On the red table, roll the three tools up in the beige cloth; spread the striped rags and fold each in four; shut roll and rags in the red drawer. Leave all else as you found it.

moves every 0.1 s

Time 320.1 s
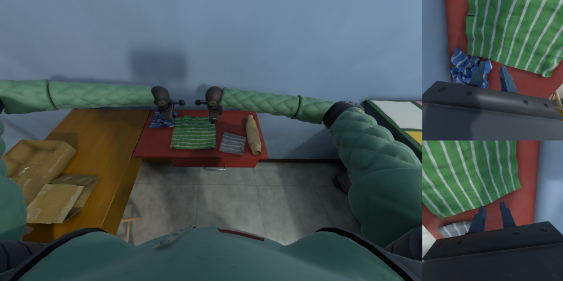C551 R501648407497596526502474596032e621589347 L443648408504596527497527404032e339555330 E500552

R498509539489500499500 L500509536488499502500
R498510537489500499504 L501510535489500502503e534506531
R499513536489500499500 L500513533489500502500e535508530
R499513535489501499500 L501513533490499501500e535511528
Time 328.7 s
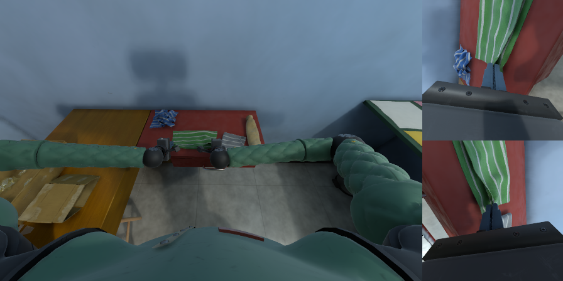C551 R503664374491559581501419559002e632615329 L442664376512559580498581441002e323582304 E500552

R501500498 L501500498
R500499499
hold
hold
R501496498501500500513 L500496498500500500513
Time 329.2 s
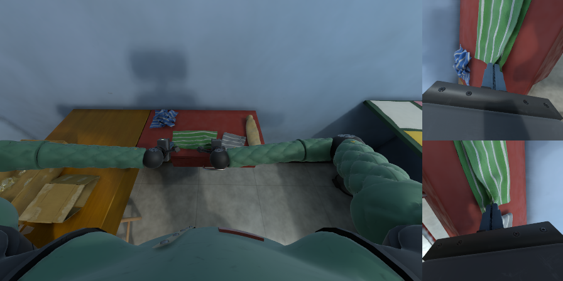C551 R502664374491559580501419559002e632615328 L442664376512559580498581441002e323583304 E500552

R501494496 L500494496
hold
L501497499
hold
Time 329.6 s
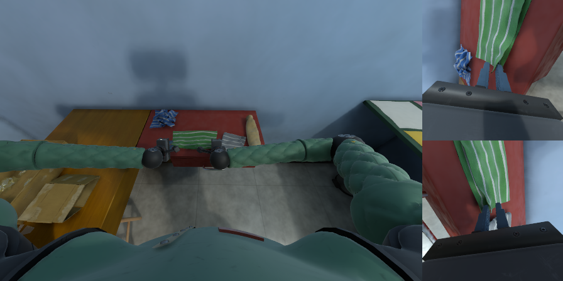C551 R503663374491558581501419558015e632615329 L442663375513559580498581441015e323582303 E500552

hold
hold
hold
hold
R500497496 L501497495
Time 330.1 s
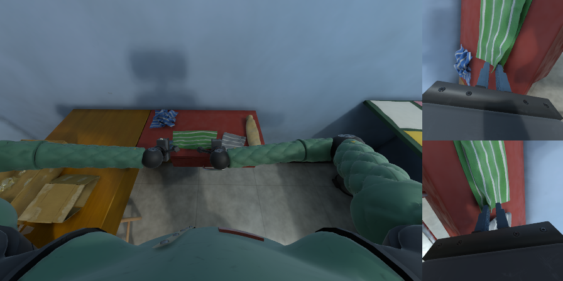C551 R503663374491558581501419558015e632615328 L442663375513559580498581441015e323582303 E500552

R500495493 L501495492
R500492489500501501500e499499502 L501493488
R500491485 L501491485
R500491483499500500500 L500491483499500501500
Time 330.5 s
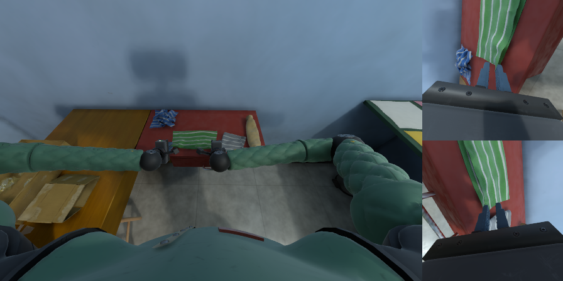C551 R502660369491558581502419559015e632615329 L442660370513559580498581441015e321582301 E500552

R500492483498500500500 L500492483498500501500
R501491485496500500500 L501491484496500500500
R501489487495501500500 L501489487495499500500
R500486490494501499500 L501485490494499501500
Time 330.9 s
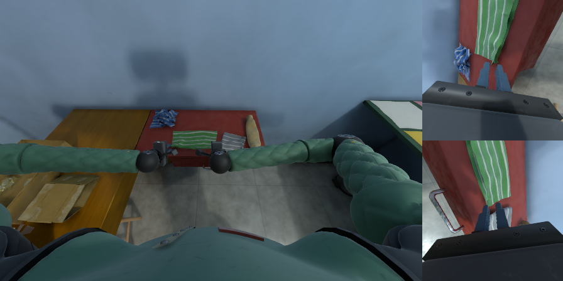C551 R502657363492563577502423563015e632615329 L442656365512564576498577436015e320580299 E500552

R499485493493501499500e496491509 L501484494493499501500e500486506
R499485496494500500500 L501486496494500501500
R500489498496500500500 L501490498496500501500
R501494499 L501494498
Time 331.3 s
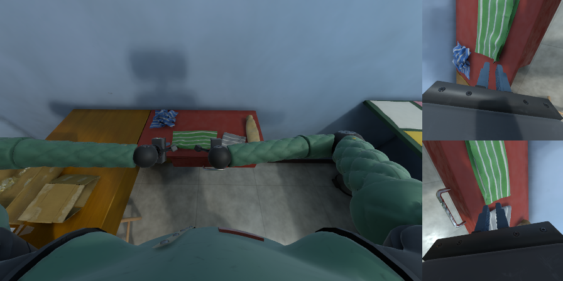C551 R502652362493569572502428569015e631612331 L442652363510569571497572431015e319575300 E500552

hold
hold
hold
R499498504498497498500 L501498501498497498500
R498496509496494496503 L500498502496494497503
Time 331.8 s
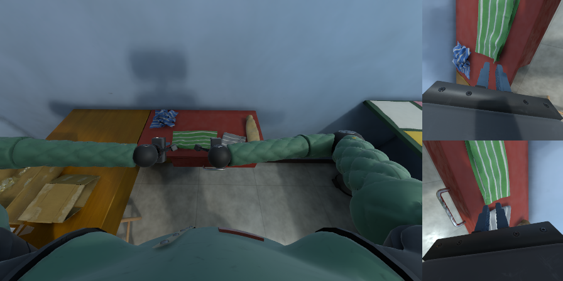C551 R501652363492569572500428570015e631611332 L442652363510570571499571430015e319575300 E500552

R496494516494491494500 L500498504494490495500
R494494520492488492505 L500499505493488494505
R492494522491486491500 L501498505492487493500
R491494521491486491500 L500498505492486494500
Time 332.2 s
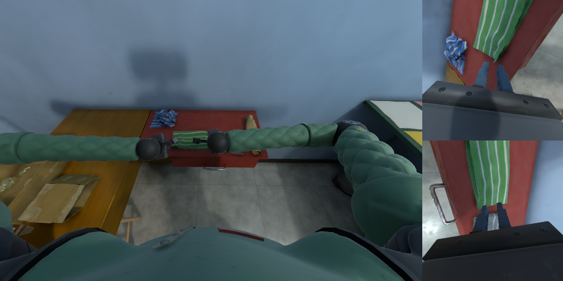C551 R499650371490578562481437575020e630602337 L441652366505576565516563424020e321575303 E500552

R490495519492486491500 L501498504493486494500
R488495519492486491503 L501499504492486493503e507499512
R487496517491486491500 L500499504492487493500
R486496517491486491500e481477520 L500499505492487493500
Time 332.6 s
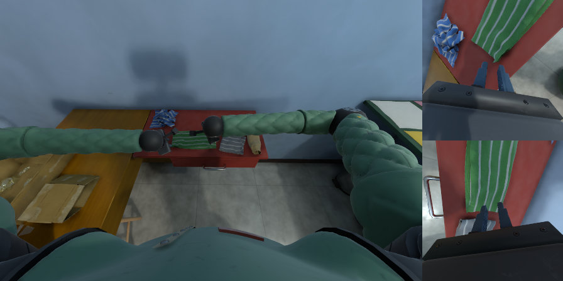C551 R494649379489586550459450576023e625593344 L441651368501583556537552423023e323575306 E500552

R486497516491486491500 L501499504492487493500
R485498515491487491504 L501499504492487494504
R485498514491486491500 L501499503492486494500
R484498512492486491500 L502499503493486493500
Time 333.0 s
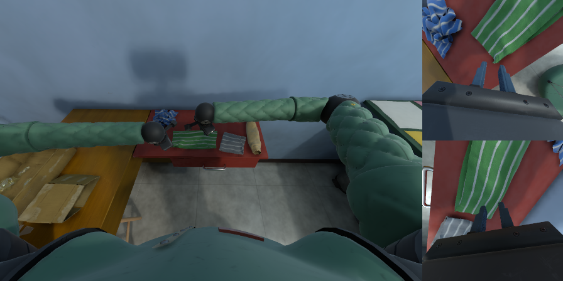C551 R487648385492593536438467571027e616584352 L441652369499589546556538427027e325575309 E500552

R484498511492486491500 L501499503493487493500
R483499511492487491504 L501499503492487494504
R482499510492486492500 L501499503492486494500
R482499509492486494500 L502500503493485494500e505502507
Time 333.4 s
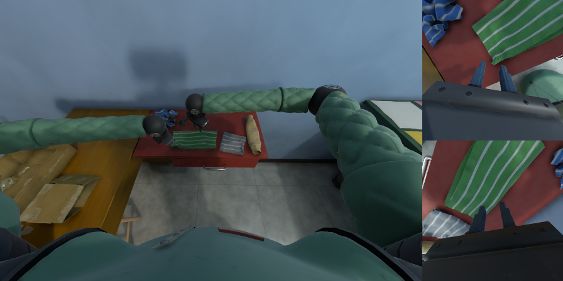C551 R480648390499597523422484560031e605579358 L442652371500594535573525436031e326576310 E500552

R480500508492486496500 L502500503494485494500
R477501508493485497503 L501500503494484495503
R475503508493485498500 L500502502493483495500
R473504508493485498500 L501503502493483495500
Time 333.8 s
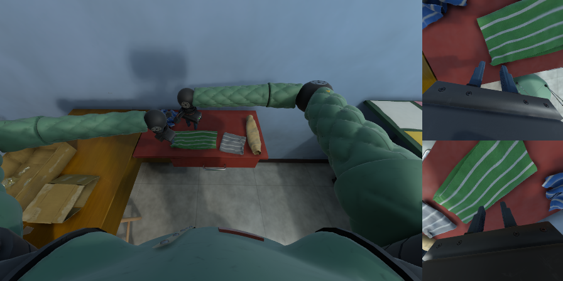C551 R471650394500599512410494543034e594578362 L442653372500596526587513453034e327578311 E500552

R470506507493485498500 L501504503494483495500
R469507506494485498503 L501504503494484496503
R469508505494485498500e457504506 L501504503494483496500e506504507
R468509505493485498500 L502505502494483496500
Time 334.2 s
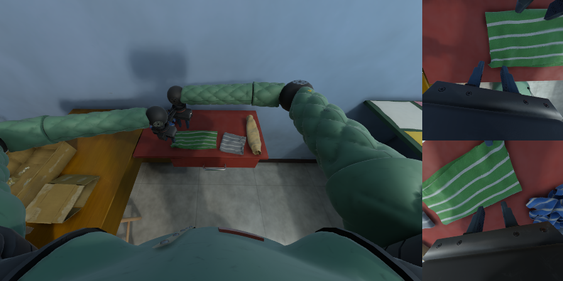C551 R458653397502600502403501523037e579579365 L442655374501599517597503475037e329580313 E500552

R467509504493485498500 L502505502494484495500
R468509502494486498500 L502505501494485496500
R474507501496489499500 L501503501496487497500
R481505501497492500503 L501502501497491498503
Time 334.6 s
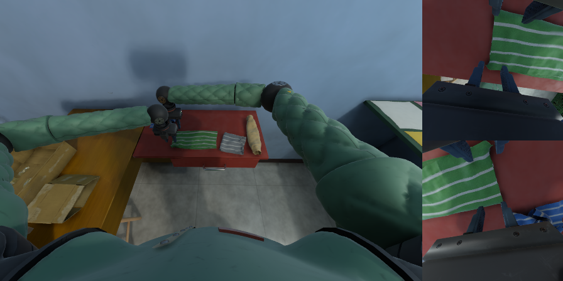C551 R445657399505600493400505503037e562581366 L443658375504599510600496497037e331582313 E500552

R491501500498496500500 L502501500498496498500
hold
hold
hold
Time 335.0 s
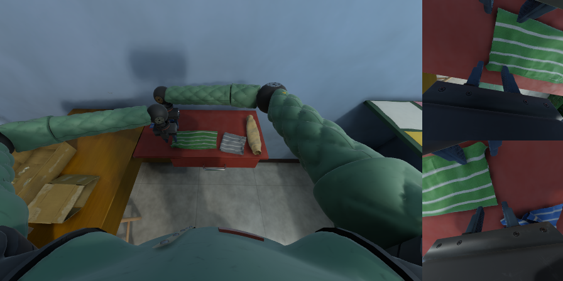C551 R442658399505599491400505499040e559582366 L443659375505600508600495501040e331582313 E500552

hold
hold
R501502499 L500501499
R501505499 L501505498
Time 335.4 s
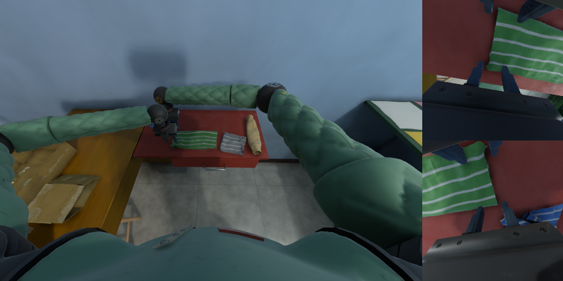C551 R442659400505600492400505499040e559582366 L443659375505600508600495501040e331582313 E500552

R501509498 L501509498501499501500
R501512498500499500500 L501511499
R501514498e491507498 L501513499500499500500
R501514498500499500500e490507498 L502513499
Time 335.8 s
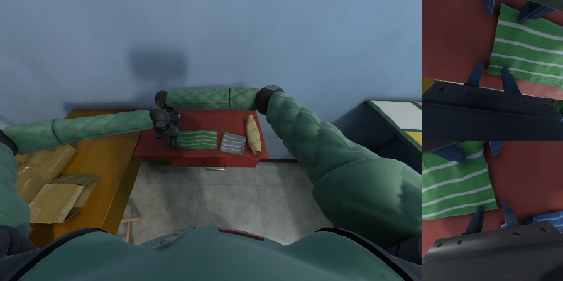C551 R442665399505599491400505498040e558584365 L443665375505600508600495502040e331585313 E500552

R501510498 L502510498500499500500
R501507498 L502506498
R501502499 L501502499
hold
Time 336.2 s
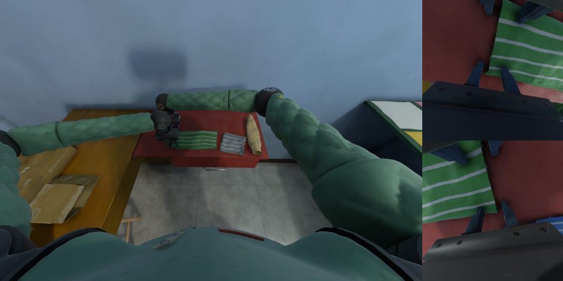C551 R442668399505599491400505498040e557586365 L443668375505600508600495503040e332587313 E500552

hold
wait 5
R501500499 L501499499
R501502499 L501501500
R501503499 L501503500
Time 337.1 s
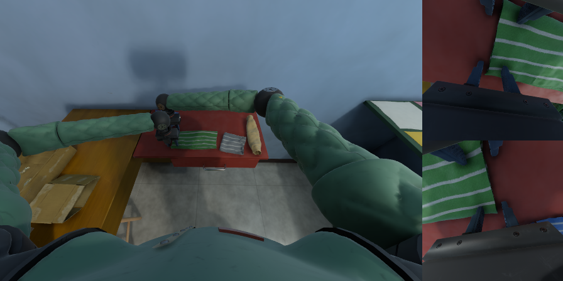C551 R442668399505599492400505498040e557586365 L443668375505600508600495503040e332587313 E500552

R501503499 L501503499
R503502499500499499489 L502503499500500500489
R505502499 L504502499
R506502499500500499483 L506502499500500500484
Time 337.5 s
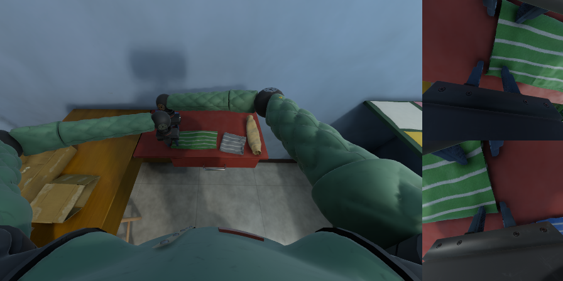C551 R443668399505600492400505497025e558587365 L444668376505600508600495503028e333587314 E500552

R507501499500500500500 L507501499
R508501500500500502494 L504501499500500503495
R507500499500500505500 L504501499500500506500
R505500499500500508496 L504500499500500509496
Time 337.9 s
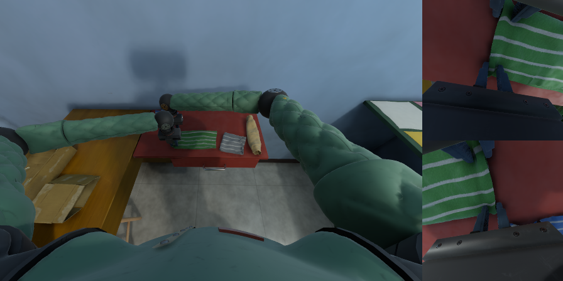C551 R445668399500600492400500497015e562587365 L445668376500600508600500503015e334588316 E500552

R504500499499500510500 L504500499500500511500
R503500499499500511500 L502501499499500512500
R502501498499500511500 L501501499499500512500
R502502499500500508500 L501502499500500509500
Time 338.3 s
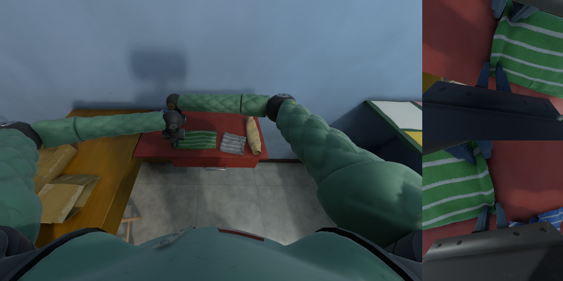C551 R445668400485599491401485497015e570592363 L446667376484598508599516503015e340588323 E500552

R504503499500500504500 L503503499
R504503498500500502493 L503503499500500502493
R503503498499500501493 L503503498500500501493
R502502499499500500494 L502502498500500500493
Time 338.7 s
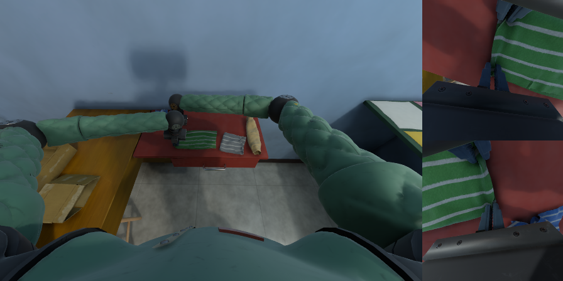C551 R446668400483598491402483497003e573593362 L447667376482598508598518503004e342589326 E500552

L501502498500500500495
hold
hold
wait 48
R501496499 L501498498
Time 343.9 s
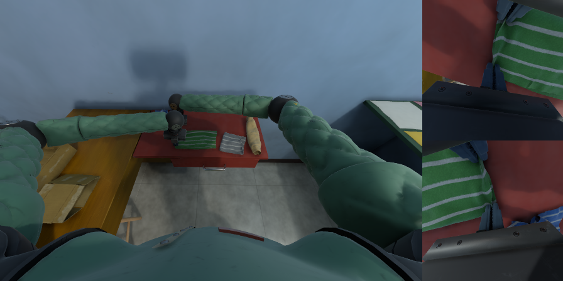C551 R446668399483598491401483497003e573593362 L447667376482598508598518503004e342589325 E500552

R502491499500500501500 L501493498500500501500
R503483499500501502500 L503486499500500502500
R505478499500501502500 L505479499
R507475499501500503500 L507476498500500502500
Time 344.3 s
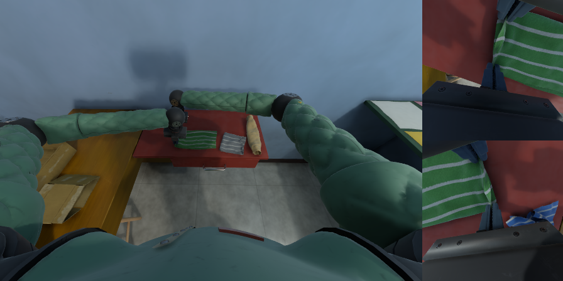C552 R447661399481598491402481498003e576591362 L448661375481598508598519503003e343587326 E500552

R508477498500500503500 L507478498500500503500
R510478499500500503500 L509479499500501504500
R512479499500501504500 L511481499499501504500
R513481499500501505500 L513482499499501504500
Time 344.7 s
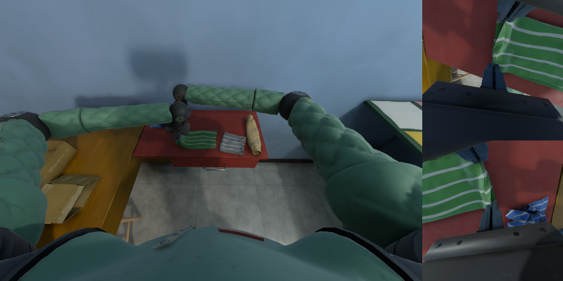C551 R451653399476597491403476499003e583589362 L452654375476597508597524502003e346585330 E500552

R514482499500501505500 L514482499500500505500e516494518
R515483499500500505500e518498497 L515483499500500506500
R517483499500500505500 L517485498500501506500
R518485499500501506500 L518487499500501506500e522489522
